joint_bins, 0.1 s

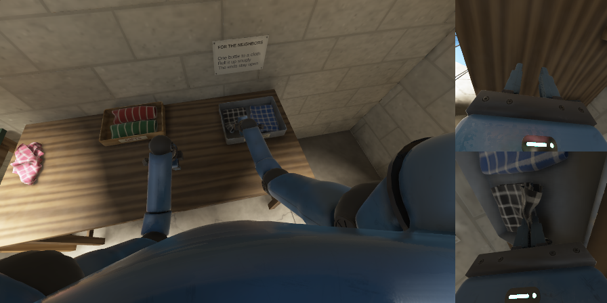R joints -2 22 58 -1 -41 -88, 697 -202 51, 63 0 -78, -78 0 -63, 8. L joints -10 3 107 -2 -101 -80, 480 149 137, 17 0 -99, 99 0 17, 36. Torso joints 796. Base. Camera 94 -13 884, 47 -9 -88, -19 -98 0

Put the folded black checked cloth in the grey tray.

128 126 128 128 130 128 17 128 128 128 128 128 128 97 128 128 128 128
